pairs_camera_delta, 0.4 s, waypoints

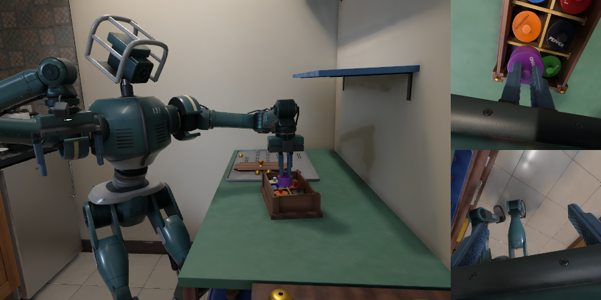R -353 34 716, 5 97 22, -80 17 -58, 110. L 200 73 1029, 4 97 22, 100 -4 0, 14. Base. Camera 443, -5 -97 -22

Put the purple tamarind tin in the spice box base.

R: position x=+0 y=+0 z=+0 | L: position x=-8 y=+6 z=-22 rotation rx=+0.0 ry=-0.4 rz=-0.1 grip=-4
